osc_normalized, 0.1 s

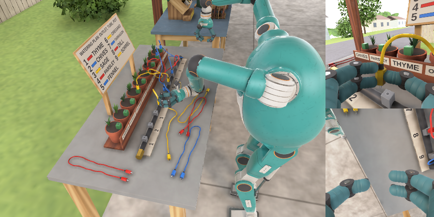R 368 -425 223, 1 2 -100, 94 -35 0, 26, tips 0 -23 130, 12 21 131, -12 21 131. L 543 62 114, 79 61 -4, 60 -79 -16, 7, tips 0 14 128, 12 -10 131, -12 -10 130. Base. Camera 195 1022 933, 25 -72 -65, -96 -25 -8

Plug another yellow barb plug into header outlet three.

[0.000, 0.000, 0.000, 0.000, 0.000, 0.000, 0.58, 0.000, 0.000, 0.000, 0.000, 0.000, 0.000, 0.000, 0.000, 0.000, 0.030, 0.010, -0.047, -0.044, -0.055, -0.007, 1.00, 0.000, 0.000, 0.000, 0.000, 0.000, 0.000, 0.000, 0.000, 0.000, 0.000, 0.000, 0.000]
